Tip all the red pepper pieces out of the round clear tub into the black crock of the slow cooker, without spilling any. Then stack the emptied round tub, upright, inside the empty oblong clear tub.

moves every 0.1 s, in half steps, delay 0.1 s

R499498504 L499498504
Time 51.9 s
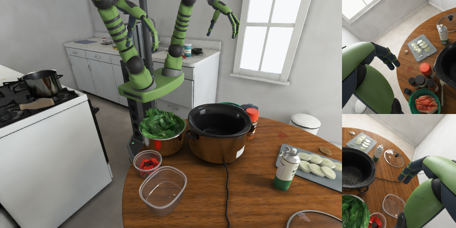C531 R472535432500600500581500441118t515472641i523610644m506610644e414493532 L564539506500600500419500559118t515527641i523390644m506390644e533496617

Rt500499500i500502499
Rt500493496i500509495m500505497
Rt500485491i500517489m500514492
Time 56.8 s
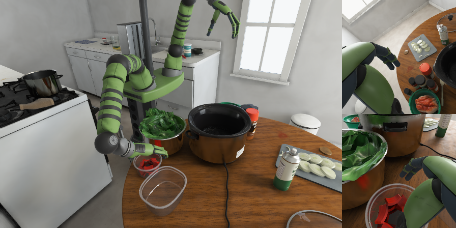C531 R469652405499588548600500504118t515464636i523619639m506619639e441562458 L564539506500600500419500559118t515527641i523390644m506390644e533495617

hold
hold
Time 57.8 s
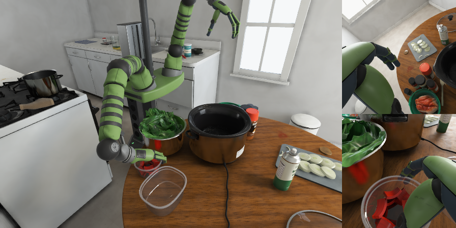C531 R469656405499588548600500504118t515470640i523608643m506607644e441564457 L564539506500600500419500559118t515527641i523390644m506390644e533495617

Rt500507502i500501500
Rt500511504i499499500m500502499
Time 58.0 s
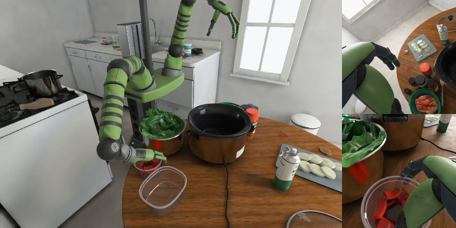C531 R469656405498588548600500504118t516472641i523610643m506610644e441564457 L564539506500600500419500559118t515527641i523390644m506390644e533495617

Ri499494501m500498500
Rt500511504i499487502m500492501
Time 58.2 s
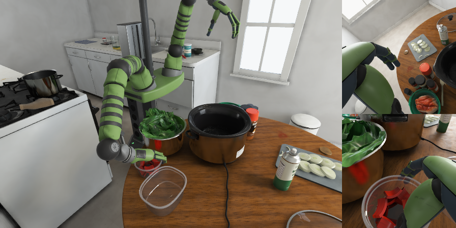C531 R469656405499588548600500504118t516476642i523610643m506610643e441564457 L564539506500600500419500559118t515527641i523390644m506390644e533495617

Ri500486502m500491501
Rt500511504
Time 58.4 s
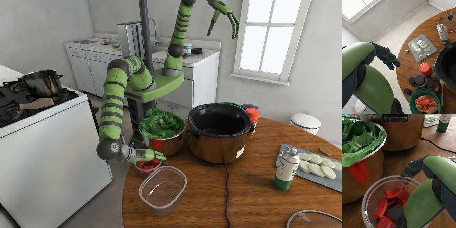C531 R469656405498588548600500504118t515475642i523608644m506607644e441564457 L564539506500600500419500559118t515527641i523390644m506390644e533495617

Rt500513504i500489501m500495500
R499498504500500500500
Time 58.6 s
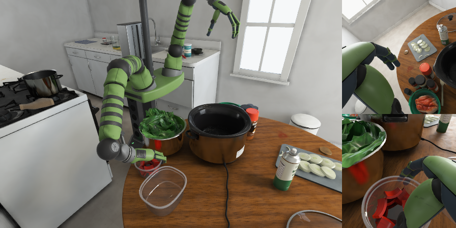C531 R469656405498588548600500504118t515473641i523607644m506606644e441564457 L564539506500600500419500559118t515527641i523390644m506390644e533495617

Ri499491501
Rt500513505i499492501m500497500
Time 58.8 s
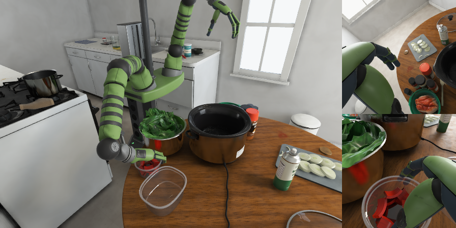C531 R469656405498588548600500504118t515473640i524607643m506607644e441564457 L564539506500600500419500559118t515527641i523390644m506390644e533495617

R497498503t500509504i499494501m500497500
R486484495t500507503i499495501m500498500
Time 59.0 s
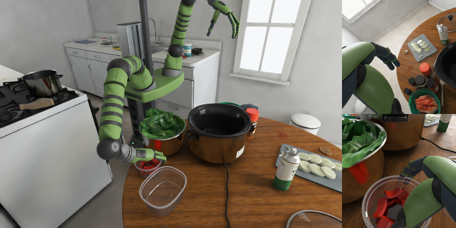C531 R469656405498588548600500504118t515474642i523607643m506607643e441564457 L564539506500600500419500559118t515527641i523390644m506390644e533495617

R471464486t500505502i499496501
R458430477t500508503i499492502m500496501
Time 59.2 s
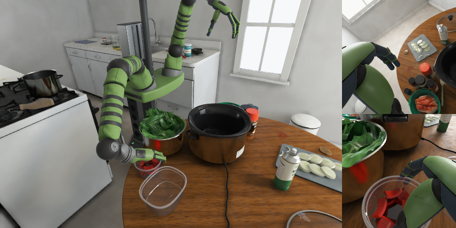C531 R467654404498588548600500504118t515474642i523608643m506607643e440564457 L564539506500600500419500559118t515527641i523390644m506390644e533495617

R454400473t500512504i500489502m500495501
R467374477t500513504m500495500
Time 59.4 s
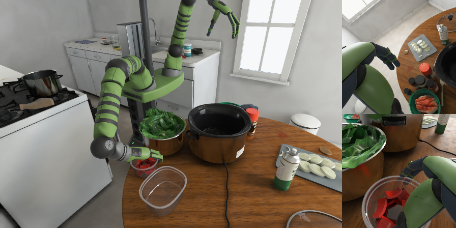C531 R463648402498588548600500504118t515474642i523607644m506607644e438563457 L564539506500600500419500559118t515527641i523390644m506390644e533495617

R487362485499500501500e499456513
R514358497497500500500i499490501e512436520
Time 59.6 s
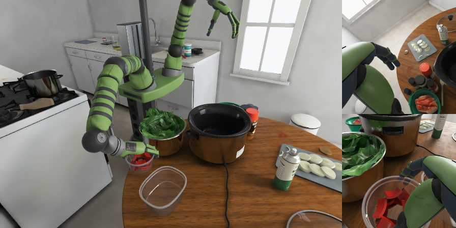C531 R461637400498588548600500504116t515476642i524607644m506607644e437560458 L564539506500600500419500559118t515527641i523390644m506390644e533495617

R541362506494500500500
R565370516494500500500
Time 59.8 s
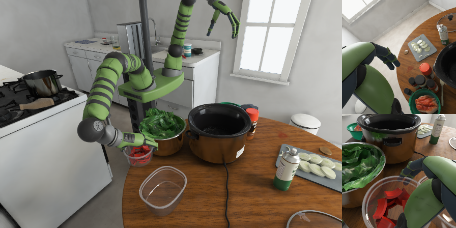C531 R464626400498588547600500504115t515476642i523606644m506606644e439553460 L564539506500600500419500559118t515527641i523390644m506390644e533495617

R582382521492500500500
R598396525492500500500
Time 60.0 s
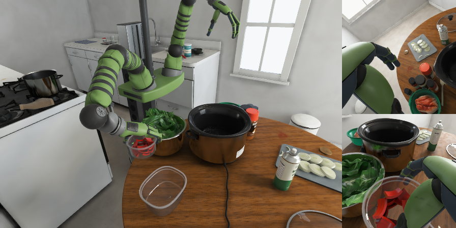C531 R470616401498589545600500504115t515476642i523606644m506606643e441546463 L564539506500600500419500559118t515527641i523390644m506390644e533495617

R611408529489500500500
R621422530487500499500
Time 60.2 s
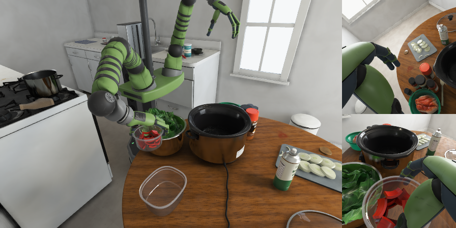C531 R478609403498591542600501504115t515476642i523606644m506606643e444540466 L564539506500600500419500559118t515527641i523390644m506390644e533495617

R629434530484500499500
R635446530482500499500t502510503i499490501m501495500
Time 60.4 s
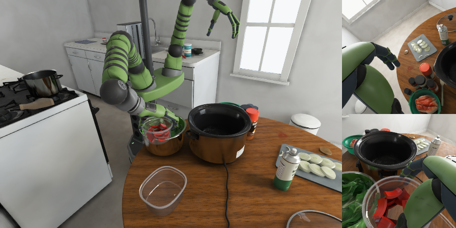C531 R488603405498592539600501504115t515476642i523606644m506606643e448535470 L564539506500600500419500559118t515527641i523390644m506390644e533495617

R638454530480500498500
R641462530477500498500
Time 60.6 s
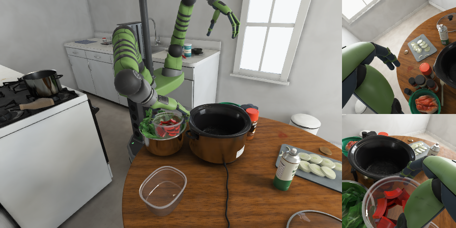C531 R499600406498594534600501504115t516476642i523606644m506606643e452530473 L564539506500600500419500559118t515527641i523390644m506390644e533495617

R641468530477500498500
R642476528476500499500
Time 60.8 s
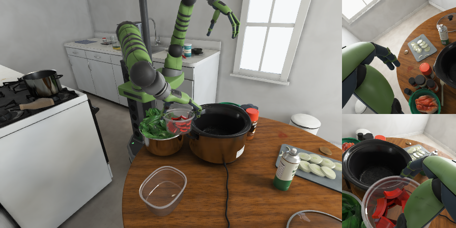C531 R511598408499596528600500504115t516476642i523606644m506606643e455527476 L564539506500600500419500559118t515527641i523390644m506390644e533495617

R643480527473500499500
R643482527472500498500
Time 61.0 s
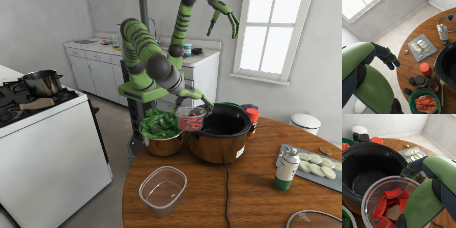C531 R522596410499598522600501504115t516476642i523606644m506606643e460525478 L564539506500600500419500559118t515527641i523390644m506390644e533495617

R642484525469500498500e566484535
R635486524469500498500
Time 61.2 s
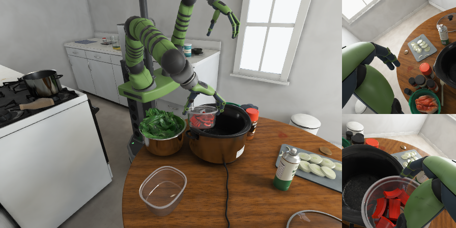C531 R534595411499599514600500504115t516476642i523606644m506606643e464524481 L564539506500600500419500559118t515527641i523390644m506390644e533495617

R625488523470500499500
R597492518476500499500
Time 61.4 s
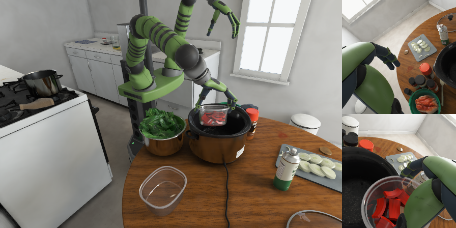C531 R547595413499600504600501504115t516476642i523606644m506606643e470523484 L564539506500600500419500559118t515527641i523390644m506390644e533496617

R568492513484500499500t499510504
R535494506490500499500
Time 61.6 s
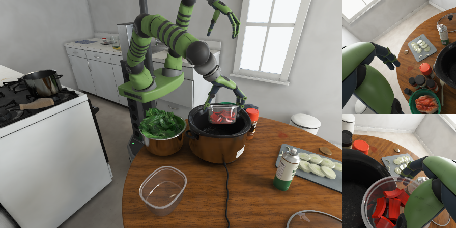C531 R551594413499600500600501504115t516475642i523606644m506606643e473523486 L564539506500600500419500559118t515527641i523390644m506390644e533496617

hold
hold
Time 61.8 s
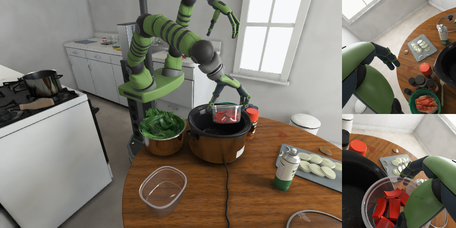C531 R553594413499600498600501504116t515474642i523606644m506606643e474523486 L564539506500600500419500559118t515527641i523390644m506390644e533496617

Rt501511504m500497501
hold
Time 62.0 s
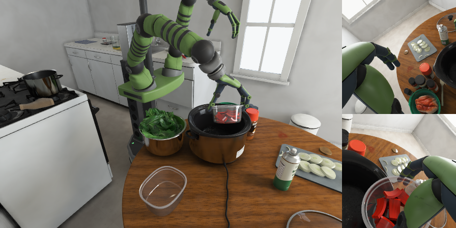C531 R553594413500600498600501504117t515474642i523606644m506606644e474523486 L564539506500600500419500559118t515527641i523390644m506390644e533496617

hold
R499498510494500500500
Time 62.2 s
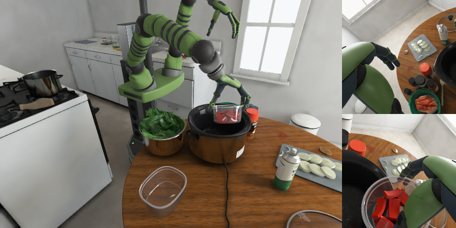C531 R553594413500600498600500504117t515474641i523606643m506606644e474523486 L564539506500600500419500559118t515527641i523390644m506390644e533496617

R498500520486500500500
R495506534473500499500
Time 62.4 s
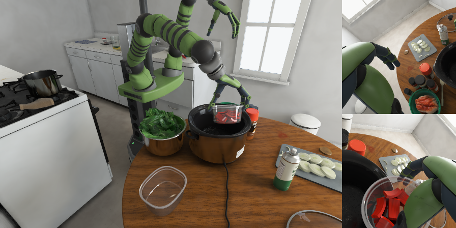C531 R553595414499600496600501504117t515474642i523606643m506606644e473521487 L564539506500600500419500559118t515527641i523390644m506390644e533496617

R492510545463500498500
R490518554456500500500
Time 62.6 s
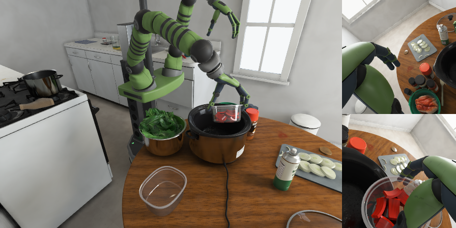C531 R553595416500599487600501503117t515474642i523606643m506606644e470516491 L564539506500600500419500559118t515527641i523390644m506390644e533496617

R490522557453500500500
R490528557450500500500
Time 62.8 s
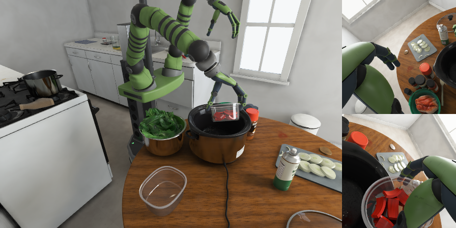C531 R552598421500596471600501503117t515474642i523606643m506606644e467510496 L564539506500600500419500559118t515527641i523390644m506390644e533496617

R491532555450500500500
R493534554450500500500
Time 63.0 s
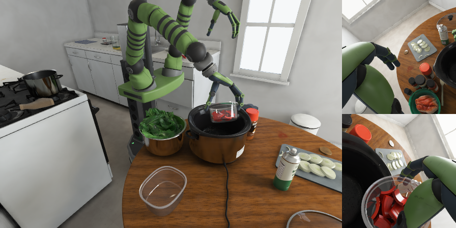C531 R551600423500592461600501503117t515474642i523606643m506606644e464506501 L564539506500600500419500559118t515527641i523390644m506390644e533496617

R494534552450500500500
R493534551450500500500t501511504i498490502m500496500
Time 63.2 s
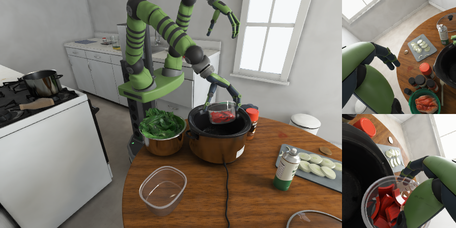C531 R551602426500586449600501503117t515474642i523606643m506606644e463504504 L564539506500600500419500559118t515527641i523390644m506390644e533496617

R494534550449500498500
R495532548449500498500
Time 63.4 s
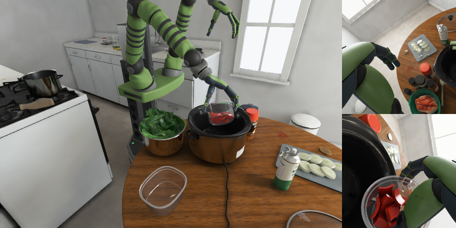C531 R550605430501578438600501503117t516474642i523606644m506606644e464502508 L564539506500600500419500559118t515527641i523390644m506390644e533496617

R495532545449500498500e539498526
R497528544450500500500
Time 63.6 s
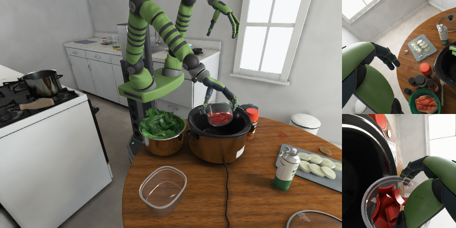C531 R550607433501569427600501503117t516474642i523607644m506606644e467502510 L564539506500600500419500559118t515527641i523390644m506390644e533496617

R495526540450500500500
R497518538450500500500
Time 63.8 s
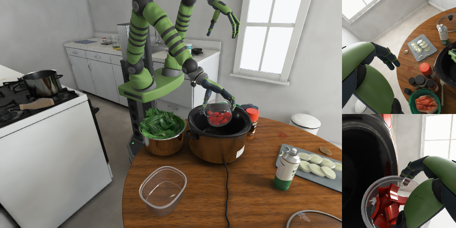C531 R550609435501558419600501502117t516474642i523607644m506606644e470502512 L564539506500600500419500559118t515527641i523390644m506390644e533496617

R497514535450500500500
R498508534450500500500
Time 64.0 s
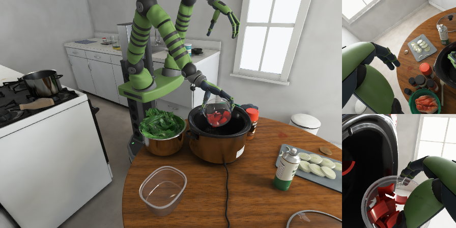C531 R550610438502544410600501502117t516474642i523607644m506606644e475503513 L564539506500600500419500559118t515527641i523390644m506390644e533496617

R498506531450500500500
R498500531449500498500
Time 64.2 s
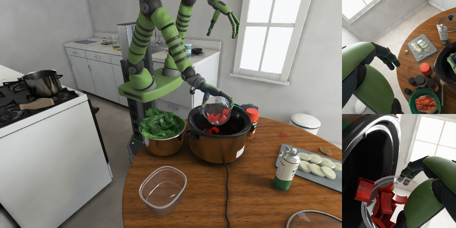C531 R550610440502535406600501502117t516474642i523607644m506606644e481506515 L564539506500600500419500559118t515527641i523390644m506390644e533496617

R499496530449500498500
R499488530449500498500
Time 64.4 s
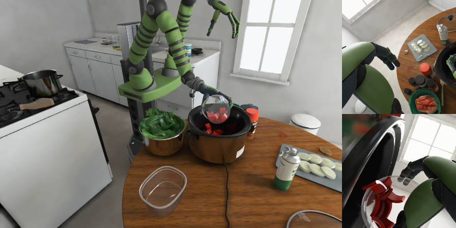C531 R550610442502521402600501502117t516474642i523607644m506606644e488508516 L564539506500600500419500559118t515527641i523390644m506390644e533496617

R498482528452500498500
R499478524458500498500
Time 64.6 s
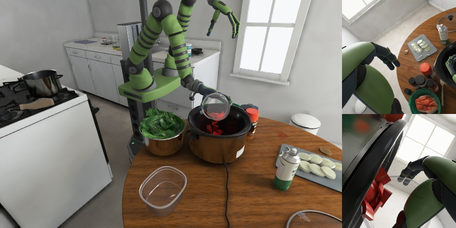C531 R550608444502508400600501502117t516474642i523607644m506606644e494512518 L564539506500600500419500559118t515527641i523390644m506390644e533496617

R498480520466500501500t499511504m501496500
R499484513477500500500
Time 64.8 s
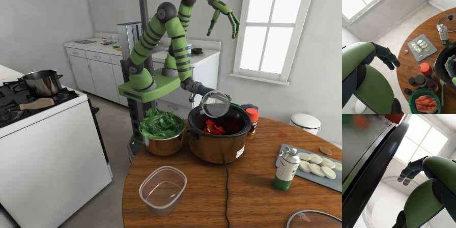C531 R549606446502497400600501502117t516474642i523606644m506606644e498514520 L564539506500600500419500559118t515527641i523390644m506390644e533496617

R499488507486500500500
R499492504
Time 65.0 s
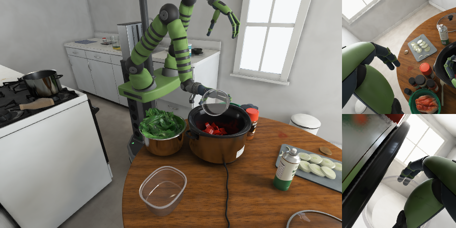C531 R549604446502492400600501502117t515474642i523606644m506606644e500515520 L564539506500600500419500559118t515527641i523390644m506390644e533496617

hold
hold
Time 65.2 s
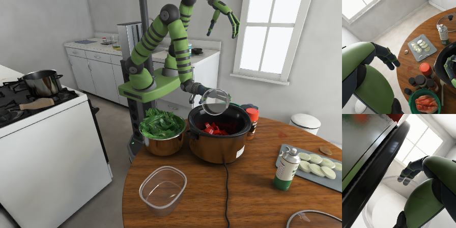C531 R549604446502491400600501502117t515475642i523606644m506606644e500515521 L564539506500600500419500559118t515527641i523390644m506390644e533496617

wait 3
R499500501
hold
hold
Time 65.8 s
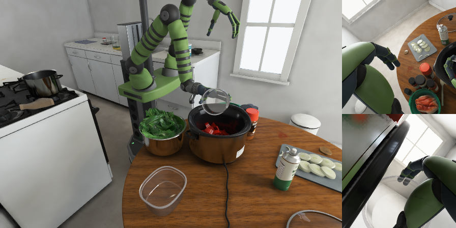C531 R549604446502491400600501502117t515475642i523606644m506606644e500515521 L564539506500600500419500559118t515527641i523390644m506390644e533496617

R499498501
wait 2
R493494496503506500500
R487488490508512500500
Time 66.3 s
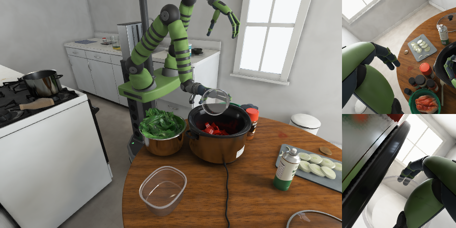C531 R549604446502492400600501502117t515475642i523606644m506606644e500515521 L564539506500600500419500559118t515527641i523390644m506390644e533496617

R480480481518520498500
R471476472525528497500
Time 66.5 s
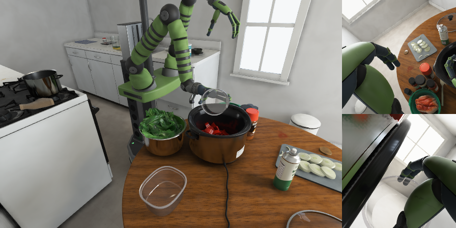C531 R548604445499494400600501499117t515475642i523606644m506606644e498513521 L564539506500600500419500559118t515527641i523390644m506390644e533496617

R464474465532532495500
R462474461535536492500
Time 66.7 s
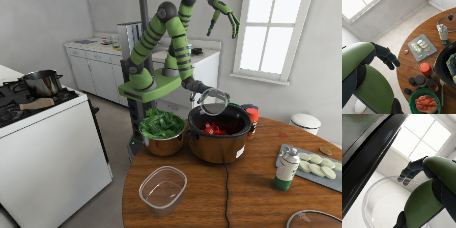C531 R544602442488503401599500488117t515475642i523606644m506606644e493510521 L564539506500600500419500559118t515527641i523390644m506390644e533496617

R460474458537536491500
R459476456537536488500t501511504m500496500
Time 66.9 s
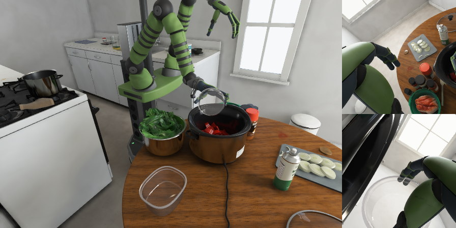C531 R542601439481511402598500481117t515475642i523606644m506606644e488507520 L564539506500600500419500559118t515527641i523390644m506390644e533496617

R458478454535536487500
R458480451535536484500
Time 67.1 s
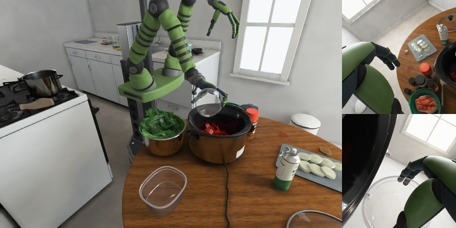C531 R538600436472521406596500471117t515474642i523606644m506606644e483504520 L564539506500600500419500559118t515527641i523390644m506390644e533496617

R457480450534534482500
R456482447534534479500
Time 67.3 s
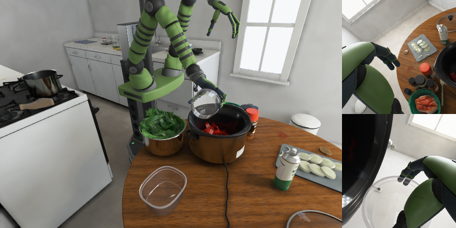C531 R533599431462534414591499459117t515474642i523606644m506606644e479503519 L564539506500600500419500559118t515527641i523390644m506390644e533496617

R454484444532534478500
R454488444531534477500
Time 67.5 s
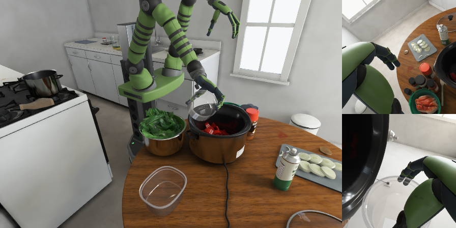C531 R530598428458542419588498453117t515474642i523606644m506606644e476502517 L564539506500600500419500559118t515527641i523390644m506390644e533496617

R454490444529534475500
R454492444528534474500
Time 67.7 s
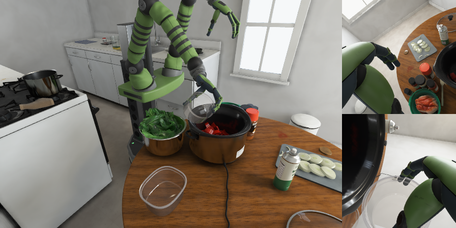C531 R525598423452553430581497442117t515474642i523606644m506606644e473501516 L564539506500600500419500559118t515527641i523390644m506390644e533496617

R454494444526534473500
R454494444526534470500
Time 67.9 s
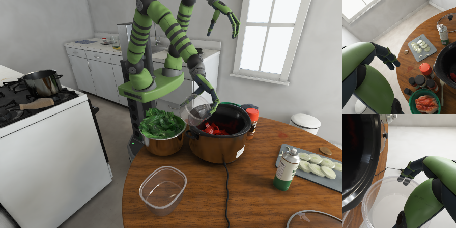C531 R523598420451560437577496436117t515474642i523606644m506606644e471501514 L564539506500600500419500559118t515527641i523390644m506390644e533496617

R454496444523534470500
R454498444522534468500
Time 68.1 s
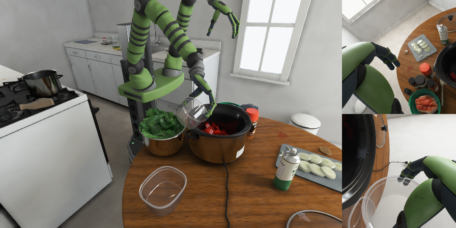C531 R519599415450568446570495429117t515474642i523606644m506606644e469502511 L564539506500600500419500559118t515527641i523390644m506390644e533496617

R454502444521536467500
R454504444518536467500
